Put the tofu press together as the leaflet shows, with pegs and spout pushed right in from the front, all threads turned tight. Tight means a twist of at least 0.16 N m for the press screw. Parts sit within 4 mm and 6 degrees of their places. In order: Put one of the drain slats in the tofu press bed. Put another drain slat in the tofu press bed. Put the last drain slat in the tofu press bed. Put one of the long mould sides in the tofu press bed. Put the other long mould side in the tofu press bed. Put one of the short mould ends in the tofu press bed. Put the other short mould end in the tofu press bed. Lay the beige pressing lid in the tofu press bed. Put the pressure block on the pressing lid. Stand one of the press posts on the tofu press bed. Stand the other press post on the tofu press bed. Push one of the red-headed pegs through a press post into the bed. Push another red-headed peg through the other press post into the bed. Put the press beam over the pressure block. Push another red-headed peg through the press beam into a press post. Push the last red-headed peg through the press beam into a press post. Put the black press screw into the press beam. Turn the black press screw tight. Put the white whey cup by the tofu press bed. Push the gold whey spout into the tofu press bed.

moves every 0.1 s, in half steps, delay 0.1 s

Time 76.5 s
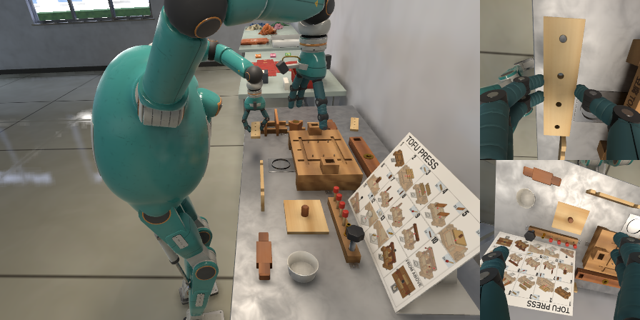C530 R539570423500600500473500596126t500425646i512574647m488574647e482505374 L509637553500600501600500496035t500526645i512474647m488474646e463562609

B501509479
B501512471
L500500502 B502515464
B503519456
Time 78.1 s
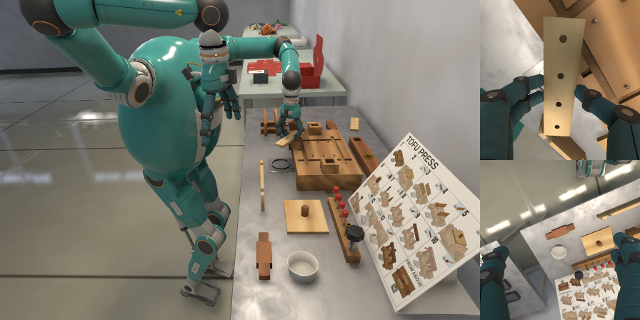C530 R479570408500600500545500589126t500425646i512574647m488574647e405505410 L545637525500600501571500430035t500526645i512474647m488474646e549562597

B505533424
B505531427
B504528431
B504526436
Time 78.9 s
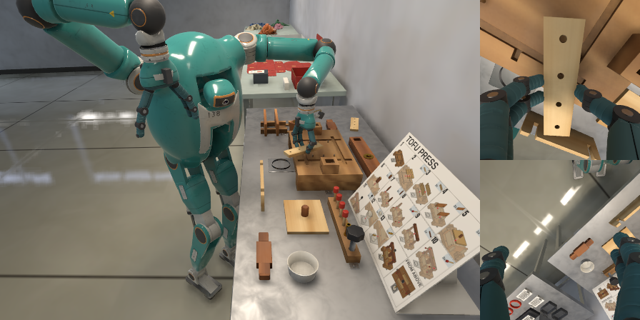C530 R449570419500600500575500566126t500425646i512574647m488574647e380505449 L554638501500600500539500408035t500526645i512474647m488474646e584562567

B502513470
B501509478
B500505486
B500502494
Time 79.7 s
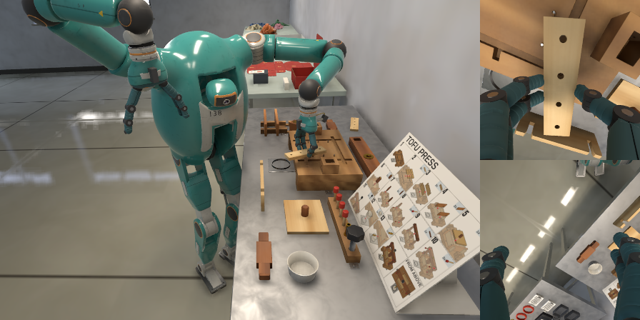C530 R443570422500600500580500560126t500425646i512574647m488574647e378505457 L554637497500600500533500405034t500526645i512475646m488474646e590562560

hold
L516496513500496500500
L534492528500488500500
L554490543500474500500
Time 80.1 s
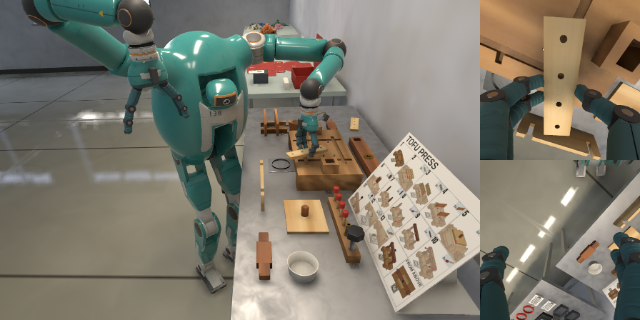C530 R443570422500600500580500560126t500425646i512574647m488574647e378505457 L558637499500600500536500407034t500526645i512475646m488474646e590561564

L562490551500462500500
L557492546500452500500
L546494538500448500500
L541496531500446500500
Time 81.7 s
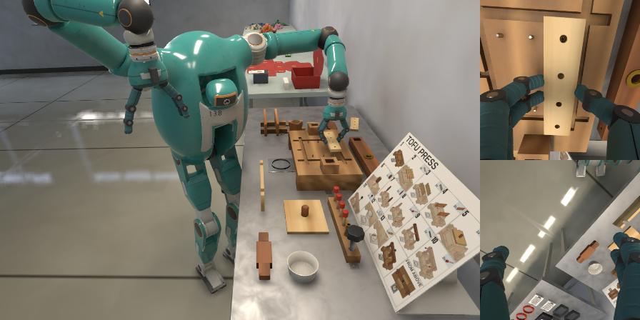C530 R443570422500600500580500560126t500425646i512574647m488574647e378505457 L585639521500600500600500496034t500526645i512475646m488474646e589554591

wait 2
L502504500
L502508498500500502500
L502512498
L502512500502498502500
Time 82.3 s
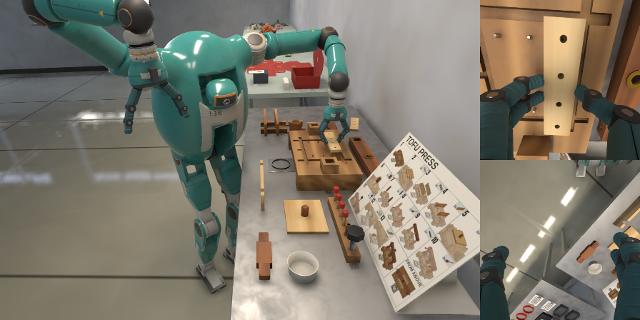C530 R443570422500600500580500560126t500425646i512574647m488574647e378505457 L585640521499600500600501495034t500526645i512475646m488474646e589555590

L502510500
L500510500500500500500
L500512500
L500512500
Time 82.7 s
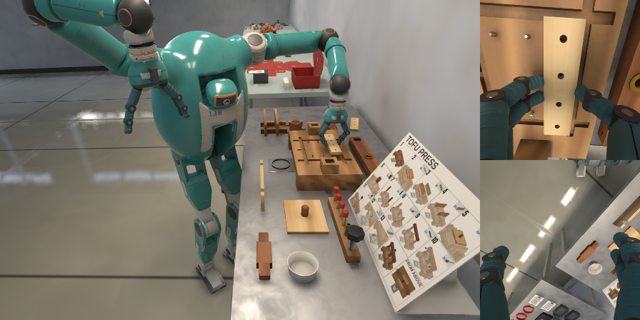C530 R443570422500600500580500560126t500425646i512574647m488574647e378505457 L586643521499600501600501496034t500526645i512475646m488474646e590556590

L500510500
L500510500
L500512500
L502512500
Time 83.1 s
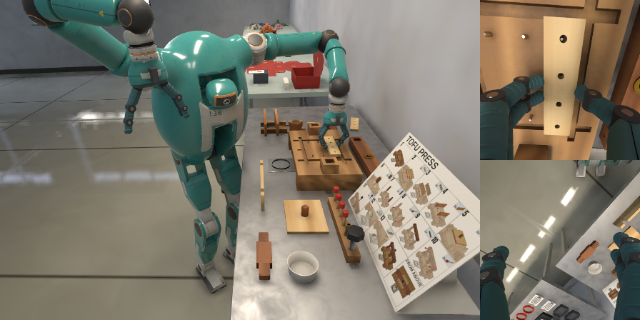C530 R443570422500600500580500560126t500425646i512574647m488574647e378505457 L585645521499600501600501496034t500526645i512475646m488474646e590558589

L502510500
L502506500
hold
hold
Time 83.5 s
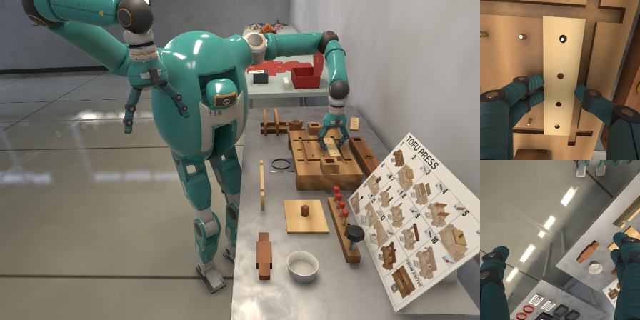C530 R443570422500600500580500560126t500425646i512574647m488574647e378505457 L585647521499600501600502496035t500526645i512474646m488474646e590558589

L502502500t500488497i500510497m500509498
L502500500t500497499i500503499m500503499
Lt500501500i500499500m500499500
L502500500t500502500i500498500m500498500
Lt500503500i500497500m500497500
Lt500505500i500496500m500496500
Lt500507500i500494500m500494500
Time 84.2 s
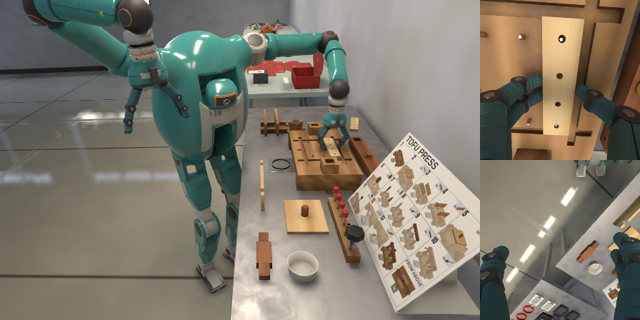C530 R443570422500600500580500560126t500425646i512574647m488574647e378505457 L586647521499600501600501496041t500529645i512470646m488470646e590558589

Li500496500
Lm500496500
L500496500m500499500
L502478502
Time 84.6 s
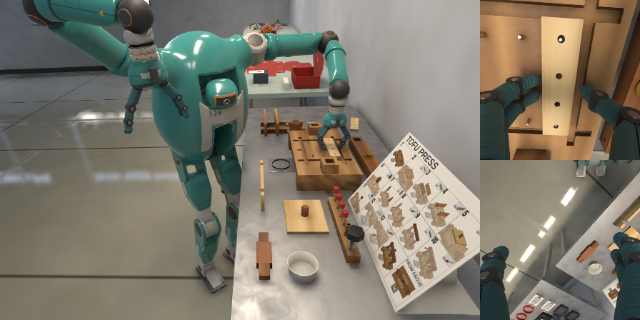C530 R443570422500600500580500560126t500425646i512574647m488574647e378505457 L586647521499600501600501496052t500534645i512466646m488465646e590558589

L507462509500502500500
L519464532500504500500
L533478556500504500500t500502500i500498500m500499500
L546490577500506500500
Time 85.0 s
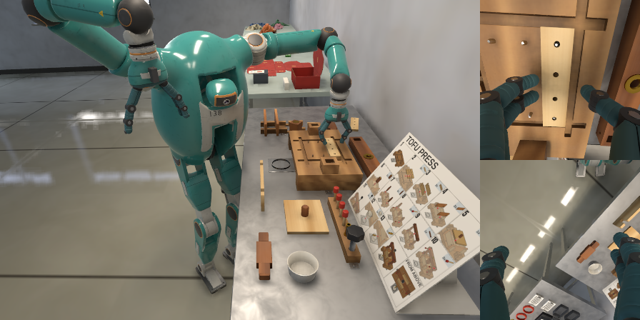C530 R443570422500600500580500560126t500425646i512574647m488574647e378505457 L589640526499600501600501494052t500535645i512466646m488465646e588552597

L550498587500508500500
L554500592500508500500
L554500592500508500500
L554500590500508498500
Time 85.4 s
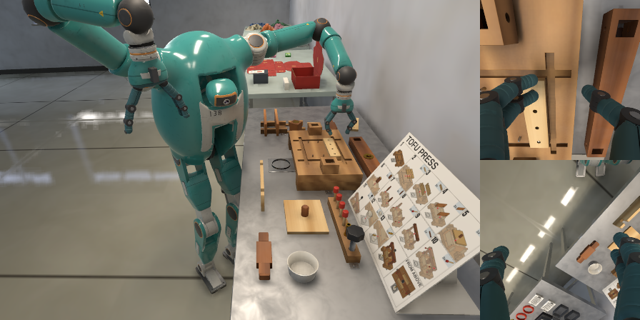C530 R443570422500600500580500560126t500425646i512574647m488574647e378505457 L600639545499600500599501489055t500536645i512465646m488465646e582544609

L554500590500508498500
L554500592502508500500
L554500592502508500500
L554500590500508500500
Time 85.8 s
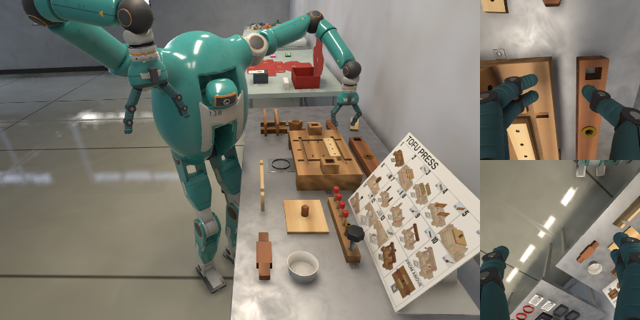C530 R443570422500600500580500560126t500425646i512574647m488574647e378505457 L612639565499600501599501483055t500536645i512465646m488465646e577538616

L554500590500508500500
L554504590500508498500
L552512592500508498500
L552518590500508500500
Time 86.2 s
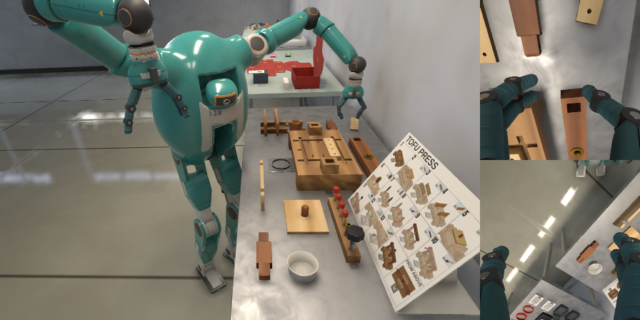C530 R443570422500600500580500560126t500425646i512574647m488574647e378505457 L624640585500600500597500478055t500536645i512465646m488465646e575536618

L552524588500510500500
L553528586500510500500
L551532585500508500500
L547536583500508498500
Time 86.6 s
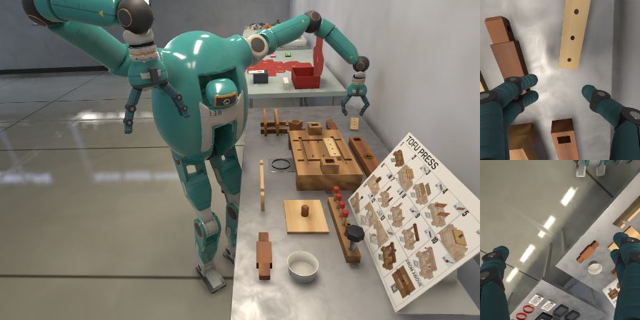C530 R443570422500600500580500560126t500425646i512574647m488574647e378505457 L636645604499600500596501471055t500536645i512465646m488465646e578544617

Re500500500 L542540574502508498500e522556479
L529544547
L515544519500502498500
L505528509
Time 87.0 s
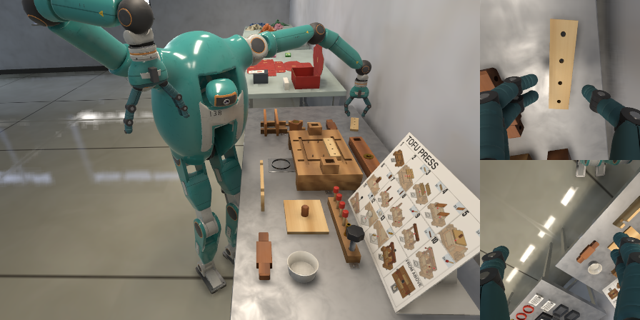C530 R443570422500600500580500560126t500425646i512574647m488574647e378505457 L643655617500600500595500467055t500536645i512465646m488465646e582556613

L502508502
hold
hold
L498522498
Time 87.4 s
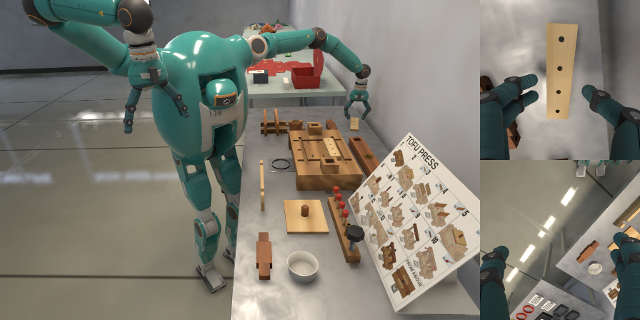C530 R443570422500600500580500560126t500425646i512574647m488574647e378505457 L644657618500600500594500467055t500536645i512465646m488465646e582556613

L498542498
L498544498
L500534498
L500518500
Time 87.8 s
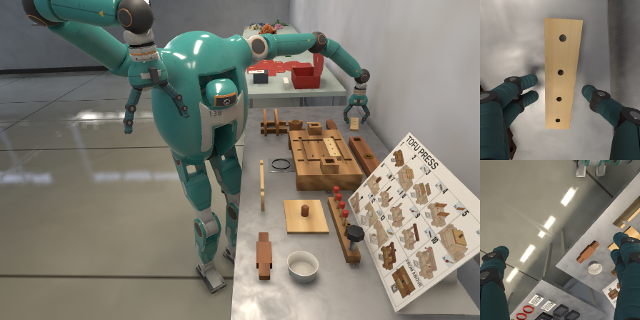C530 R443570422500600500580500560126t500425646i512574647m488574647e378505457 L644664618500600500595500467055t500536645i512465646m488465646e583563611

hold
Lt500492500i500508500m500508500
Lt500488500i500512500m500512500
L500504500t500488500i500512500
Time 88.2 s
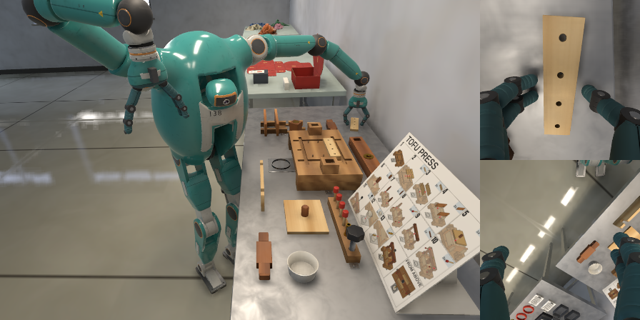C530 R443570422500600500580500560126t500425646i512574647m488574647e378505457 L643665618500600500595500467048t500533645i512467646m488467646e583564611

Lt500489500i500512500m500511500
Lt500498499i500501500m500501500
Lt500491496i500506498m500505498
Lt500484494i500511497m500510497
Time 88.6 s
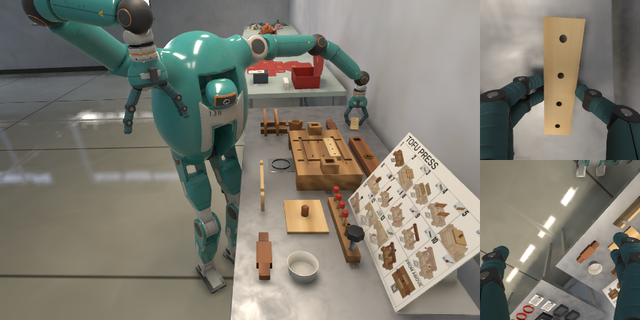C530 R443570422500600500580500560126t500425646i512574647m488574647e378505457 L644665618500600500595500467037t500527646i512474647m488473647e583564611

Lt500482494i500512497m500512497
Lt500482494i500514496m500513496
hold
hold
L499480496m500513497
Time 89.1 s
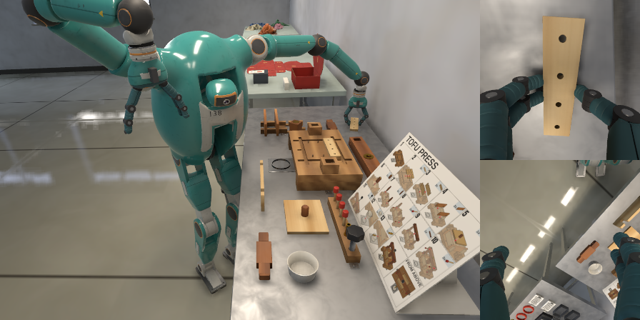C530 R443570422500600500580500560126t500425646i512574647m488574647e378505457 L643666618500600500595500467035t500525645i512474646m488474646e583564611

L495454491
L480436474500498500500
L458436450500496500500
L446438434500494500500
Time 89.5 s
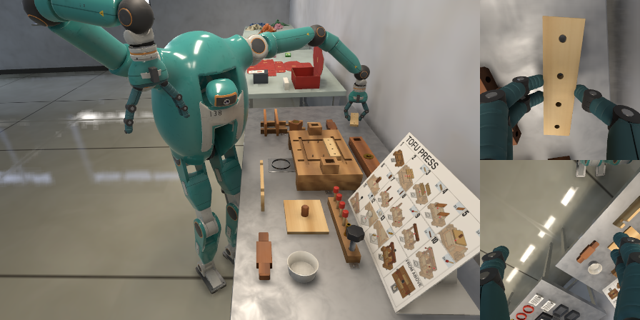C530 R443570422500600500580500560126t500425646i512574647m488574647e378505457 L639654612500600501595500469035t500525645i512474646m488474646e580549615

L441444427500492500500
L439450425500492502500
L438452425500494502500
L438452423498494502500
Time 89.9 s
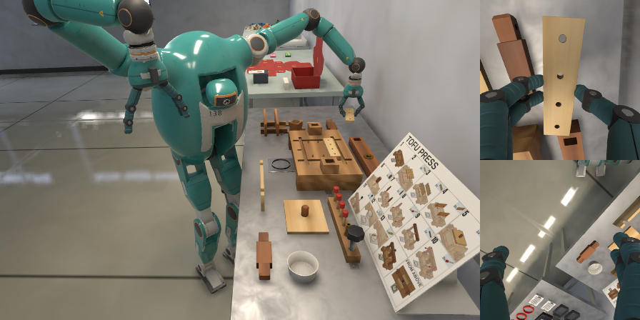C530 R443570422500600500580500560126t500425646i512574647m488574647e378505457 L625642596501600501596500474035t500525645i512474646m488474646e574535620

L436454422498492502500
L436460420500492500500
L434464420500492500500
L434468420500492502500
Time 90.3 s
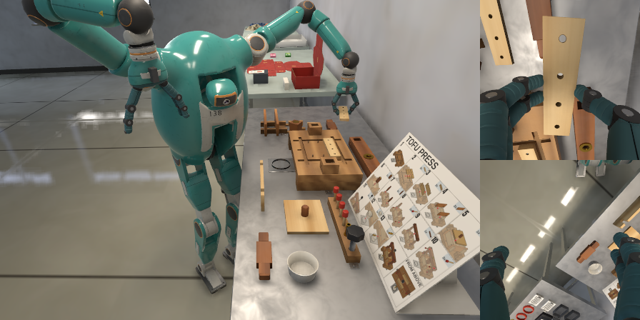C530 R443570422500600500580500560126t500425646i512574647m488574647e378505457 L611633578501600501598499479035t500525645i512474646m488474646e570529621

L434470420500494502500
L435470418498494502500
L433472418498492502500
L433484418500492500500
